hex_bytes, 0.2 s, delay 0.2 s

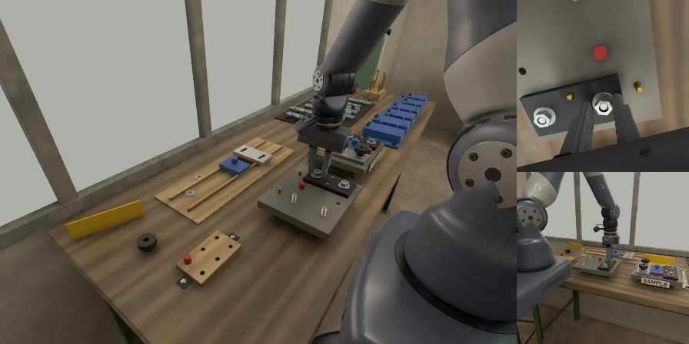R 159 357 569, 0 100 0, -83 0 55, 24. Base. Camera 438, 1 54 84, 100 -2 0

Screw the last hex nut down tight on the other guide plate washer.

800800800800800800FFD800800800
